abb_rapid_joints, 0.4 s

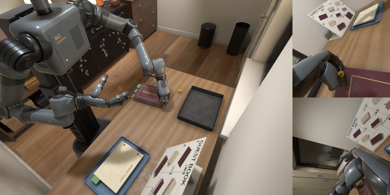R joints -33 22 8 134 -89 34 -128, 430 -171 364, 41 89 21, 87 -31 -38, 96, tips 17 -13 122, 29 106 123, 6 107 125, -18 107 121. L joints 41 46 -66 96 57 -40 2, 567 75 48, -1 1 -100, -58 82 2, 33, tips 17 -22 124, 26 -71 124, 6 -71 124, -13 -40 67. Torso joints 743. Camera 712 -590 812, -23 64 -73, 95 29 -5
T_ROB_R: MoveAbsJ [-32.8,21.5,7.8,134.0,-89.3,34.0,-127.6], vmax, fine, tool0;
T_ROB_R: g_MoveTo 96.0;
T_ROB_R: Set_thumb [16.8,-12.7,121.9];
T_ROB_R: Set_index [29.1,106.0,123.5];
T_ROB_R: Set_middle [5.6,107.0,124.6];
T_ROB_R: Set_ring [-18.0,106.8,121.1];
T_ROB_L: MoveAbsJ [41.1,46.3,-65.6,95.8,57.1,-39.9,1.9], vmax, fine, tool0;
T_ROB_L: g_MoveTo 32.5;
T_ROB_L: Set_thumb [17.1,-22.4,123.6];
T_ROB_L: Set_index [25.8,-71.4,124.2];
T_ROB_L: Set_middle [5.6,-71.4,124.4];
T_ROB_L: Set_ring [-13.1,-40.0,66.6];
Set_torso [742.8];

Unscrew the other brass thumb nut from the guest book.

T_ROB_R: MoveAbsJ [-32.8,21.6,7.8,133.9,-89.3,34.0,-127.5], vmax, fine, tool0;
T_ROB_L: MoveAbsJ [51.8,39.6,-64.6,77.0,98.6,-56.2,-62.6], vmax, fine, tool0;
T_ROB_L: g_MoveTo 32.7;
T_ROB_L: Set_thumb [16.3,-22.6,123.9];
T_ROB_L: Set_index [26.2,-71.8,124.9];
T_ROB_L: Set_middle [5.6,-71.3,124.4];
T_ROB_L: Set_ring [-13.1,-40.0,66.7];
